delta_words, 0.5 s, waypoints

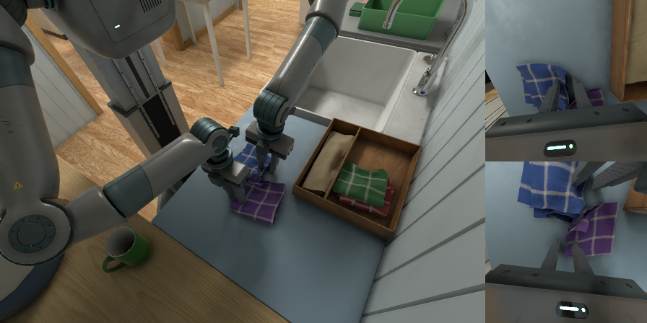R -87 648 343, 11 99 -6, 82 -12 -56, 30. L 10 651 445, -6 100 4, 83 8 -56, 32. Base. Camera 669, -9 81 59, 99 11 0

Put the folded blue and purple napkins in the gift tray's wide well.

R left 16 up 6 away 12 tipaway 3 tipleft 5 L right 3 up 10 away 1 tipaway 0 B500500500
